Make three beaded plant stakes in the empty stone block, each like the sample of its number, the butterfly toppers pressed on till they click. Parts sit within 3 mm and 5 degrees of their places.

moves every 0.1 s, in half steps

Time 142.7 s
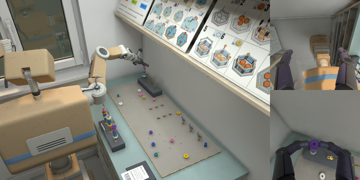C533 R509705644555566551568500427023t500477631i500517631e439643562 L317669536500600500590500543126t500575646i500426647e313602470

R497520495
R498518498
R499514496
R499506496
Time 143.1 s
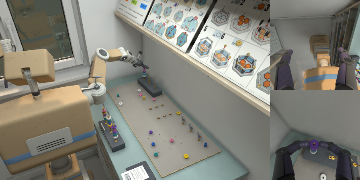C533 R509709644555566551568500427023t500477631i500518631e438646563 L317669536500600500590500543126t500575646i500426647e313602470

hold
hold
Ri500499499
Rt500501500i500499500
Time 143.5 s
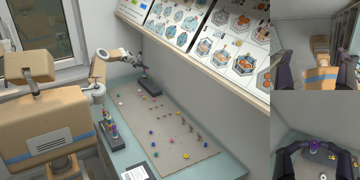C533 R509710644555566551568500427023t500477631i500518631e438646563 L317669536500600500590500543126t500575646i500426647e313602470

R499498496t500499500i500501500
Rt500496500i500503500
Rt500494500i500505500
R498496498t500490499i500512499
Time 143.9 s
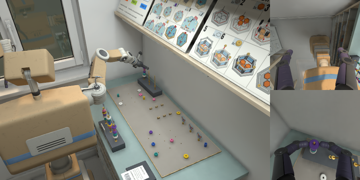C533 R509710644555566551568500427030t500474631i500520631e438647563 L317669536500600500590500543126t500575646i500426647e313602470

Rt500495500
Rt500498500i500507500
R497494493t500501500
R485484483
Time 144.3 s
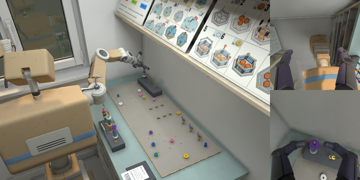C533 R509710644555566551568500427044t500469630i500530631e438646563 L317669536500600500590500543126t500575646i500426647e313602470

R472472471
R462456463
R463446455500498500500
R493452434498494502500e478444472
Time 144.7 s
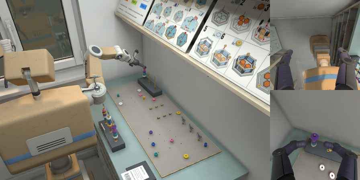C533 R502702637555566552569500428044t500469630i500530631e428638559 L316669536500600500590500543126t500575646i500426647e313602470

R527468413495492503500e506444475
R543484402495492505500e518452479
R546490396495492503500e526458480
R544494398495490503500
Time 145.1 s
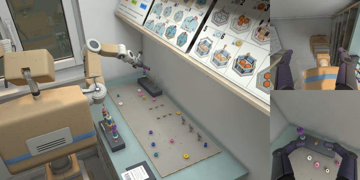C533 R509698617549568554573500432044t500469630i500530631e430626553 L317669536500600500590500543126t500575646i500426647e313602470

R544498398495490503500
R543506400495492503500
R543518400495490503500e569474485
R537538413495488503500e583488490
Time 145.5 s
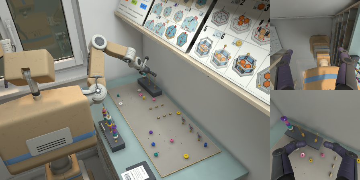C533 R518700595544571555578500438044t500469630i500530631e442619549 L317669536500600500590500543126t500575646i500426647e313602471

R531562426495488505500e587510499
R520582453495490503500e577536513
R508596475495490503500e567554524
R501594492496490501500e555560524
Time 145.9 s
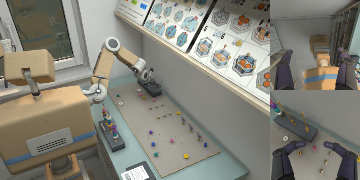C533 R523718585537574556583500445044t500469630i500530631e460625551 L317669536500600500590500543126t500575646i500426647e313602471

R499590496496492501500e545560520
R499578496496494501500
R499560496498494502500
R499540496500494502500
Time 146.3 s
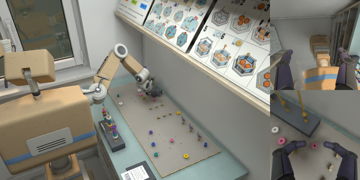C533 R523736585533576556586500449044t500469630i500530631e468637555 L317669536500600500590500543126t500575646i500426647e313602470

R498520498500496502500
R498508498
hold
hold
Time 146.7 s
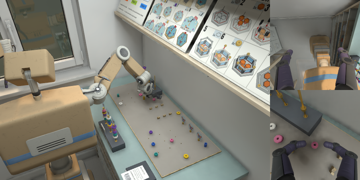C533 R523739585531577556587500451044t500469630i500530631e471640555 L317669536500600500590500543126t500575646i500426647e313602470

hold
hold
R498506498t500514500i500488500
R498518498
R498522498t500508500i500491500
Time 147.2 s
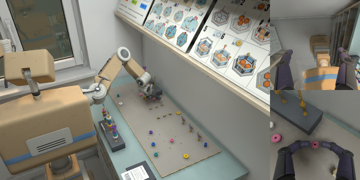C533 R523742585531577556587500451026t500480630i500523631e471641555 L317669536500600500590500543126t500575646i500426647e313602471

R500520498t500502498i500493496
R500516498t500497500i500497500
R498508498t500499500i500498500
Rt500499500i500498500
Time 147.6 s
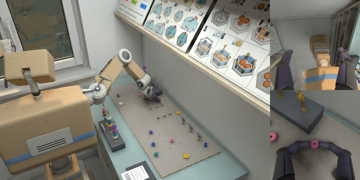C533 R523746585531577556587500451021t500480630i500517630e473645556 L317669536500600500590500543126t500575646i500426647e313602470

Rt500510495i500484492
Rt500517490i500475483
Rt500516491i500477485
Rt500513494i500481490
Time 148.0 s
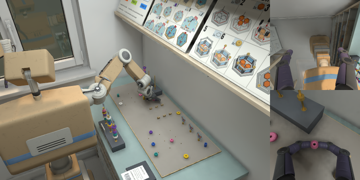C533 R523746585531577556587500451015t500482629i500514629e473645556 L317669536500600500590500543126t500575646i500426647e313602470

Rt500510496i500484492
R498494498t500507497i500488495
R498478500t500505498i500491496
R495460503500502500500t500503498i500494497e482468497
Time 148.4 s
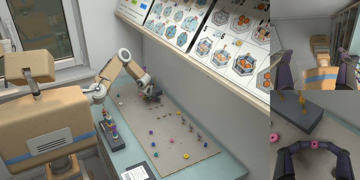C533 R523743585532577556587500451016t500482630i500515630e472644556 L317669536500600500590500543126t500575646i500426647e313602471

R485446514500506500500t500502499i500495498
R479438527500512500500t500502499i500497499
R471432542500516500500t500502499i500498499
R465428549500518500500t500501499
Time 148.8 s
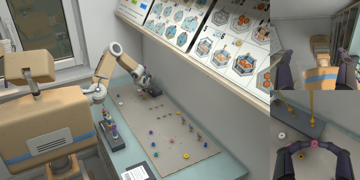C533 R518730593536577553582501443018t500481630i500516631e460634556 L317669536500600500590500543126t500575646i500426647e313602471

R460424554500520500500i500498499e407460496
R460426554500520498500t500501500i500498499e417466490
R462424558500520498500
R464424559500522500500t500502500i500497499
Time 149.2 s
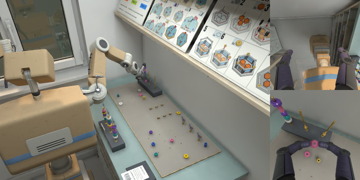C533 R510714605544576547572500431018t500480630i500516631e441625554 L317669536500600500590500543126t500575646i500426647e313602470

R470430558500522500500t500503499
R480438556500520500500
R498452550500516500500
R511468540500512500500
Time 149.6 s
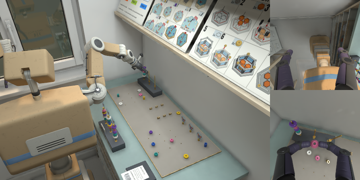C533 R508703617550577540562500422018t500481630i500516631e435624553 L317669536500600500590500543126t500575646i500426647e313602470

R516482527500508498500t500502499
R514492513
R508496501i500498499
Rt500501499
